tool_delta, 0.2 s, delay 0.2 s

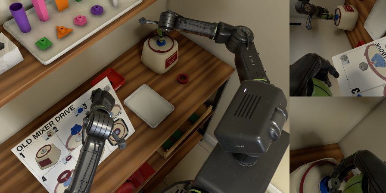R 94 979 980, -1 100 0, 10 0 99, 15, tips 13 32 124, 24 62 125, 6 63 124, -10 43 56, -22 42 51. L -162 849 515, -58 72 37, -53 0 -85, 30, tips 15 -15 124, 15 -78 126, 7 -43 74, -10 -40 66, -21 -39 60. Base. Camera 1144, 1 84 55, 100 -1 0

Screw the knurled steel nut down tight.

R500500500500500500485t507526489i497487495m500487495r500500500l500500500 L500500500500500500499t500500500i500500500m500500500r500500500l500500499 B500500500
